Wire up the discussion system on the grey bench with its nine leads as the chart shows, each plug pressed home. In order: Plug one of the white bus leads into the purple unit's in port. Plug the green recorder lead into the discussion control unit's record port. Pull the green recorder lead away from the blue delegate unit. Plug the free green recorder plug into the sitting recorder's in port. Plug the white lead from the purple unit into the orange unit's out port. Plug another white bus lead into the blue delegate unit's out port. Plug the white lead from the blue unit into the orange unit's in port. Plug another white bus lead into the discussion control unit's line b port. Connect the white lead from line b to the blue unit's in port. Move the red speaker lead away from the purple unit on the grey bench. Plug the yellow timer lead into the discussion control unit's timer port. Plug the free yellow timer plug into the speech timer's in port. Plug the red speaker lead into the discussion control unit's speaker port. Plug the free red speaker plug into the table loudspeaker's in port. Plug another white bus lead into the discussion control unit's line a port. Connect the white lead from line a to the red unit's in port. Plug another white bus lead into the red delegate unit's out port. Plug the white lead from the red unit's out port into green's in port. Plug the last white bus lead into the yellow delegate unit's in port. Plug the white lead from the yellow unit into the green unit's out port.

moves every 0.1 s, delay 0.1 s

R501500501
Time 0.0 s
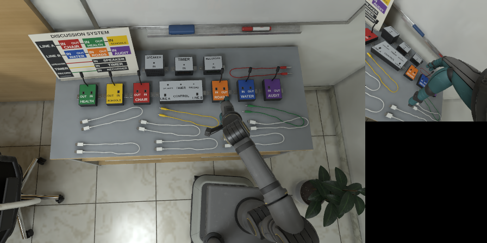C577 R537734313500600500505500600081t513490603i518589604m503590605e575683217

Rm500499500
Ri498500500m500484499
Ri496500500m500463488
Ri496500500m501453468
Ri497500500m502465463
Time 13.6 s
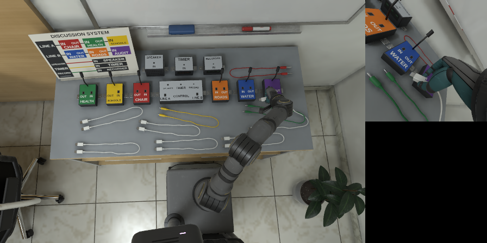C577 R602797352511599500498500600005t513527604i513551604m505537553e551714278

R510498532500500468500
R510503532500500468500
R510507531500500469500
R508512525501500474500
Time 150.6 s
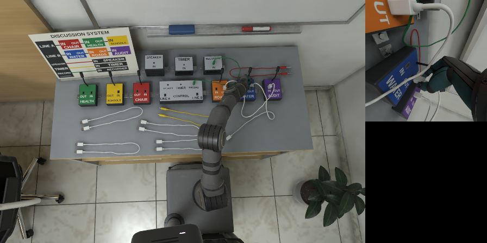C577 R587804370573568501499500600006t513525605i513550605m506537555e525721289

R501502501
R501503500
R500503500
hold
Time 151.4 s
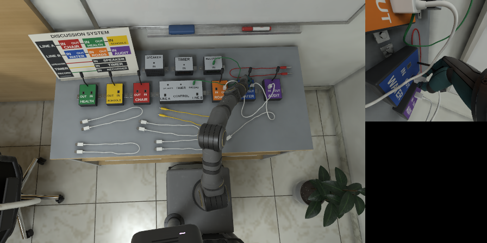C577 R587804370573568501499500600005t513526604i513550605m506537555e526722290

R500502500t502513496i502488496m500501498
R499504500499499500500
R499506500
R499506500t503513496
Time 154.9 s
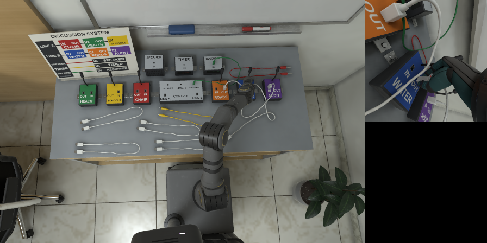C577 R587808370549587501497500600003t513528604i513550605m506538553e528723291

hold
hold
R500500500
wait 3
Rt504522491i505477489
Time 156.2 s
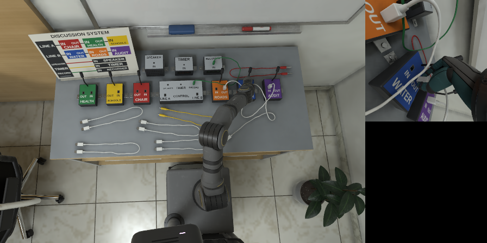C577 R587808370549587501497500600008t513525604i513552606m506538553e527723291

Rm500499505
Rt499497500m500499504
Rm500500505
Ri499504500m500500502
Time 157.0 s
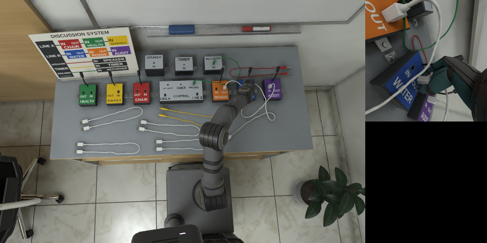C577 R587808369549587501497500600014t513520604i513556605m506537559e527723291

R476471485499498503500
R471469475498495507500i500500499m500500501
R472475466496490515500i501498500m500500501
R477485461494486521500
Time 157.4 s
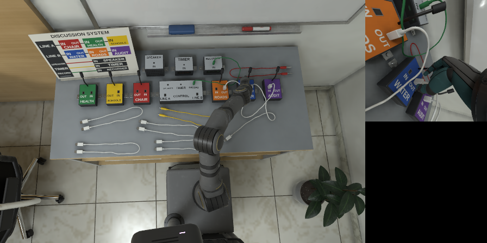C577 R580800365546589502495500600016t513520604i512561605m505537561e522717284

R484493459493483525500
R488499458492483527500i500499500
R492502459491484527500
R495505460490485528500
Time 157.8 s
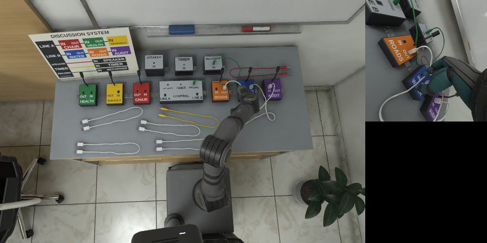C577 R572797351522598501476504597016t513520604i513559605m505537562e528708275

R497507462489486528500
R499508463487486528500
R501509465486487528500
R502510466486488527500
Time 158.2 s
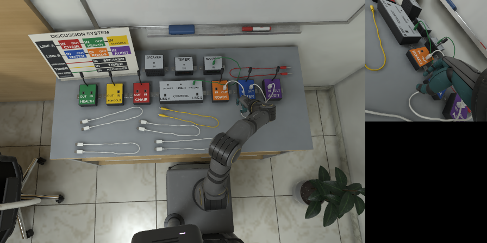C577 R569799338490599490458505591015t513520604i513559605m505537562e536711278

R503512468486488528500
R503513469485489527500
R503514470485489527500
R502515472485491526500
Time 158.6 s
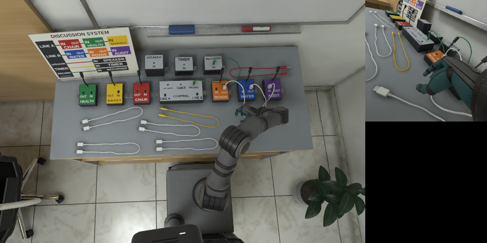C577 R569802325463588470444505583015t513520604i513559605m505537562e546720286

R501516476488492521500
R500515481491495515500
R498513488495497508500
R497509493
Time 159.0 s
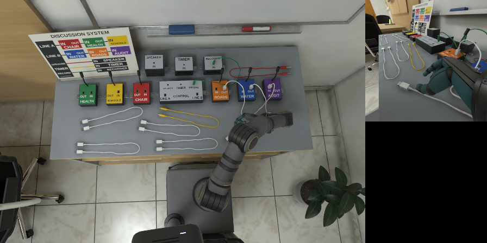C577 R569807316446570453435501576015t513520604i513559605m505537562e556732291

hold
R499502499
R500501500500500500500
hold
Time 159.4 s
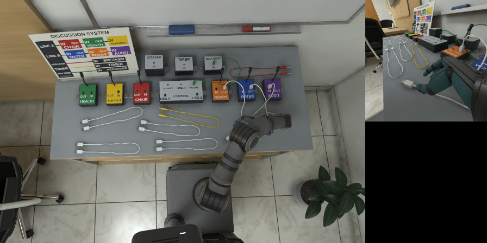C577 R568809314444567451434500576015t513520604i513559605m505537562e557734292

hold
R496504497500501500500
R491508492500502500500
R485515487500503500500
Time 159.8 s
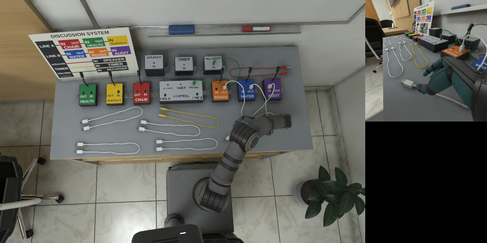C577 R568810314444567451435500576015t513520604i513559605m505537562e557734292

R483518484500504500500
R484518486
R487515489
R492510493
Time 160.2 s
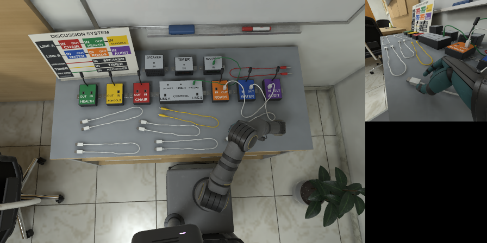C577 R563816309442567454438500578015t513520604i513559605m505537562e555733292

R495507496
hold
hold
Ri500499500
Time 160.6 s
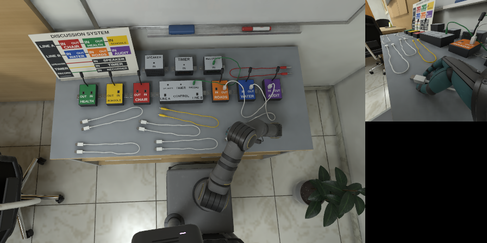C577 R561819307442567454438500578015t513520604i513559605m505537562e554733293

Rt500505499i500494499m500500499
Rt500510498i501490497m500500497
Rt500512498i501488497
Rm500500497
Rt500503500i500497500m500500497
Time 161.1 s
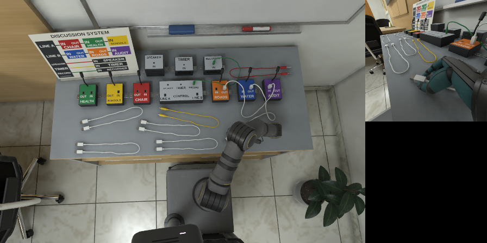C577 R560819307442567454438500578005t513526603i514551603m505537560e554733293

Rt499500500i500500501
Rm500500497
Rt500502500i500497500
Ri500496499
Rt500503500
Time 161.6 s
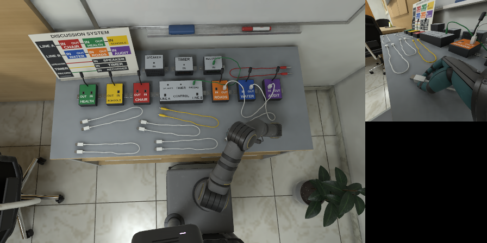C577 R561819307442567454438500578006t513526604i513552605m506537555e554733293

R500498500
R499490501
R498479503500501499500t500504499
R495468509502503491500t500505499i501496499
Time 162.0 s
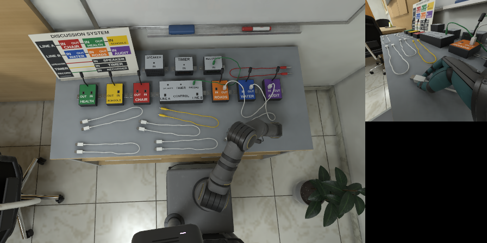C577 R560817307442567454438500578006t513526604i513551605m506537555e554733293

R491463517503506482500
R487463525504507475500t500506499i501495499
R485468531504508473500t500507498i501493498
R485473535505508472500t500508498i501492498m500500499
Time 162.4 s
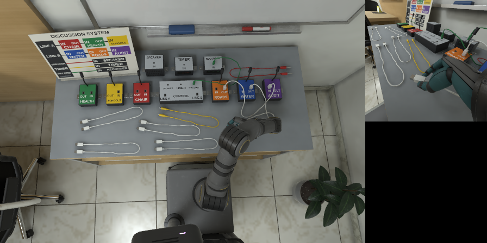C577 R558805314455580460444510583005t513527604i513552605m506537555e544719286

R485478537506508472500t501509497i501491497m500501498
R485482539507507472500t501505499i501494499
R485486539507506472500t501506498i501493498
R486489539508506472500t501507498i501492497
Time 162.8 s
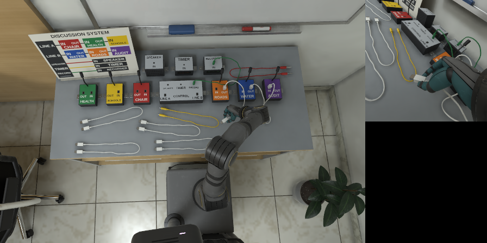C577 R553799327481593469458521588005t513527604i513552605m506538553e531708275

R486492539509506472500t501509498i501491497
R487494538511506472500t500510497i501490497
R488495538512506472500t501511497
R488497537512506473500t501512496i502488496
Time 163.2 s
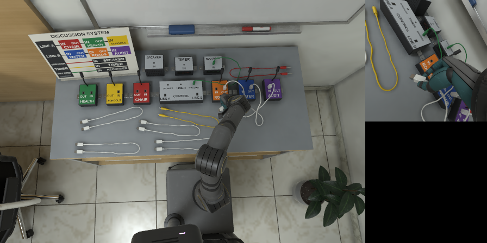C577 R549796340511597480472523593005t513527604i513551605m506538553e523705268

R489499537512506473500
R489502536513506473500
R490504536513506473500
R490507535514506473500
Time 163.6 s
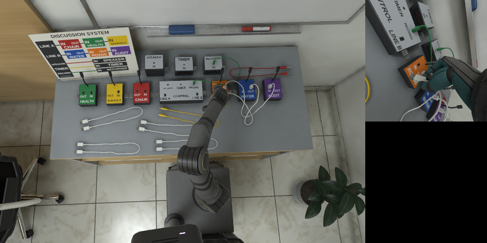C577 R546795353540591492485515598005t513527604i513551605m506538553e509709269

R491510534513506474500
R492512529512505478500e442572509
R495514523509504484500e457567507
R498514514505502491500
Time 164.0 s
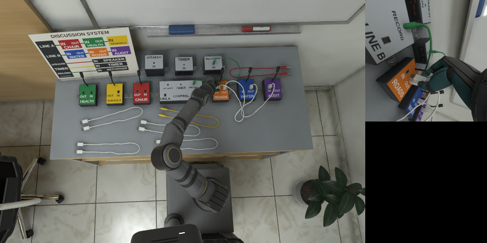C577 R543798365564577501495503600005t513527604i513551605m506538553e487728272

R500512507502501496500t501510497i502490497
Rt500506498i501494498
Rt500505499i500495499m500500501
hold
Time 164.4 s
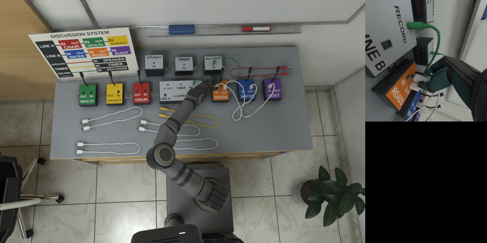C577 R543801368568573503496500600005t513527604i513551605m506538553e481740274

Rm500499502
Ri501494498
R501500500500500499500
R500502500501501496500
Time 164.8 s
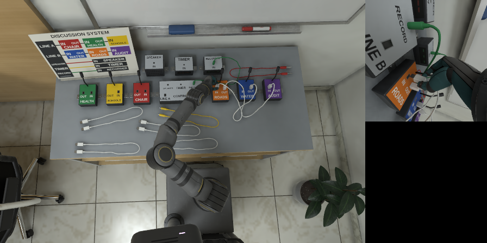C577 R543801368568573503496500600005t513527604i513551605m506537555e481740274

R499503500501501493500
R499504499502501491500
R499503499502501491500
R500504499501501494500
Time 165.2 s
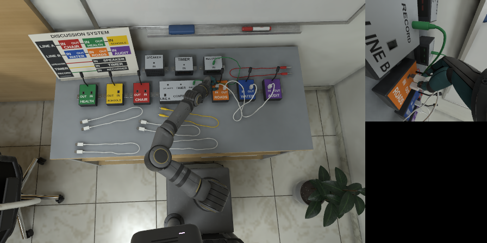C577 R543802367574567503497498600005t513527604i513551605m506537555e478747273

R500503500e495518498
R501503501
R501502501
R502501501
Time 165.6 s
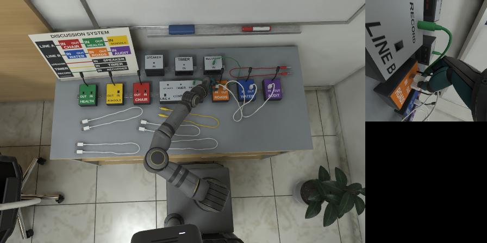C577 R543803367576565503498498600005t513527604i513551605m506537555e476754271

R502501501
R502502501
R501503501
R501503500
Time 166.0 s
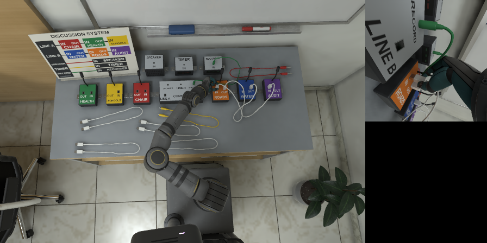C577 R543804368576564503498498600005t512527604i513551605m506537555e476754272

hold
Rt501507498i501493498
Rt501509498i501491498m500500499
Rt502510497i502490497
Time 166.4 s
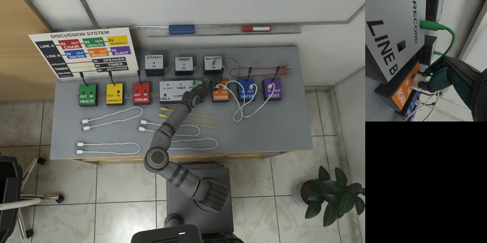C577 R543804368576564503498498600005t512527604i513551605m506537555e476754272

Rt502512496i502488496m500501499
R501503500t502513496i502486495m500501499
R501504499
R501506499m500500499
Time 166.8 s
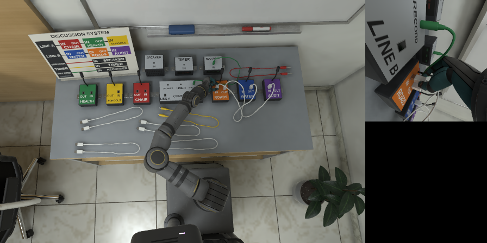C577 R543805368576564503498498600004t511528604i513551605m506538553e476754272

R501506499
R501506500
hold
hold
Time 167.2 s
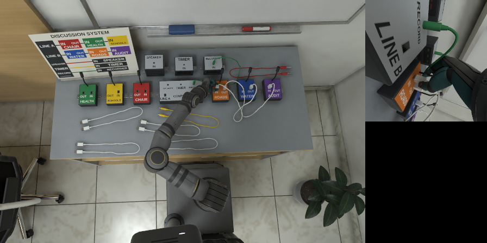C577 R543806367576564503498497600004t511528604i513551605m506538553e476755272

hold
R502502500500500504500t504521492i504479491m500500501
R502500500500500510500t506532484i507469483
R503499500499500516500t506533483i507467481
R504498500499499519500
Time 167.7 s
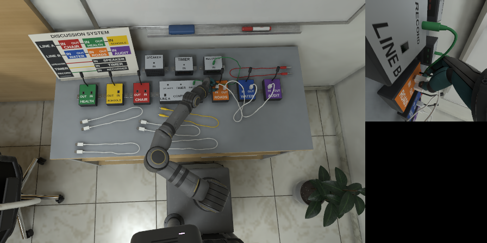C577 R543806368574567503498497600003t510529604i513551605m506538553e476752273

R504498500499499520500t507533482m500500499
R504499499499499521500i507467480
R503500499500500517500i507466480
R502502498500500511500
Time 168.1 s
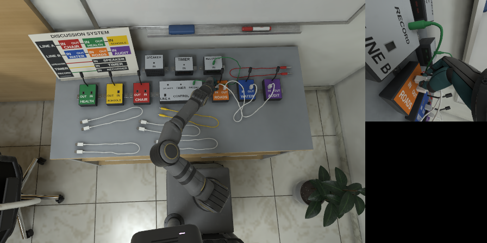C577 R543805368557582503498498600002t511530604i513551605m506538553e487734277

R500505497
R500507497
R500509497
R500511498
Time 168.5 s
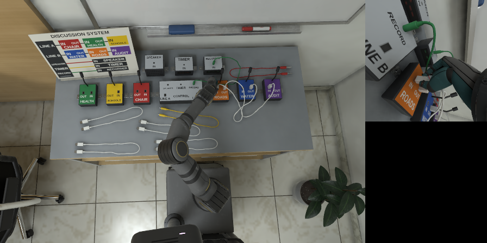C577 R543806367549587504498497600002t510530603i513552606m506538553e493727278

R500513498
R501515498
R502512499
hold
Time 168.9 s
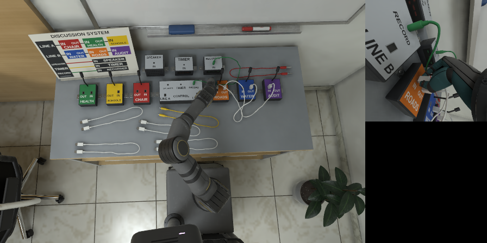C577 R543808367549587504498497600002t509531603i513552606m506538553e494727279

hold
hold
R501500501500500500500
hold
hold
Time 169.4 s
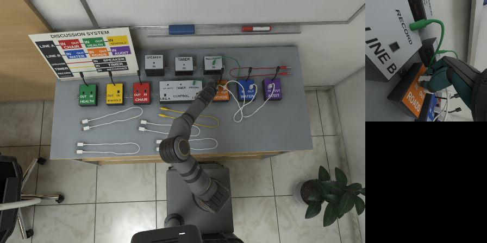C577 R543809367548587504498497600002t510530603i513552606m506538553e494727279

R501501500
R501500500
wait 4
Rt506529485i506468482m500500501
Rt504515494i503482492m500499504
Rt503497500i500500499m499499508
Rt503490501i499507500m499500505
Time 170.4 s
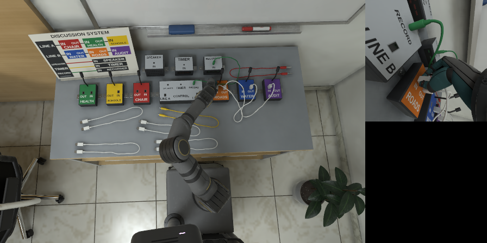C577 R543809367548587504498496600002t510530603i514552606m506537554e494727279

Rt502490501i498507500m500500505
Rt502492501i499506500
Rt500497501i499502500m500500503
hold
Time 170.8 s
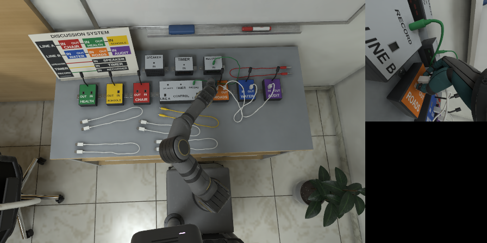C577 R543809367548587504498497600015t513520604i513559605m505536561e494727279

Ri500499500
Rt500501500
R499495500
R496486501
R491473504501500504500
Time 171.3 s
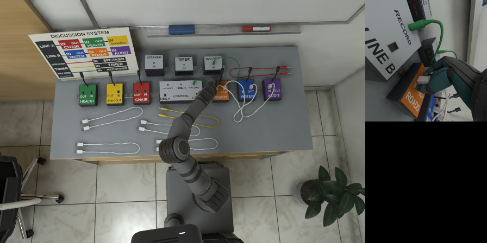C577 R543808367549587504498497600015t513520605i512559606m505537562e494727279

R485460508503500511500
R479453511504500518500
R473452512505499523500
R467455510505498525500
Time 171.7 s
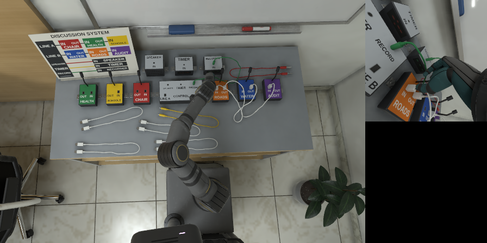C577 R536795370536593507499493600015t513520605i512559606m505537562e493723274

R462459507505498526500e523472485
R457466500504497527500e522474483
R453475492503497527500e521474480
R452486481502497527500
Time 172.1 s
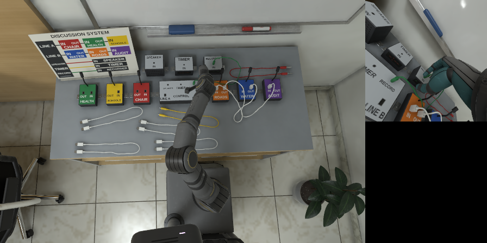C577 R522782371506599513499487599015t513520605i513559606m505537562e500714269

R453496472501497526500
R458505465499497526500
R462511461498496526500
R467517458496496526500
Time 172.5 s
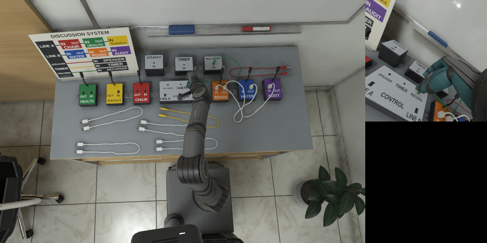C577 R504780362474596513500486599015t513520605i513559606m505537562e508705261

R471520456495497526500
R474524454494497526500
R476526453493498526500
R480526457493498524500
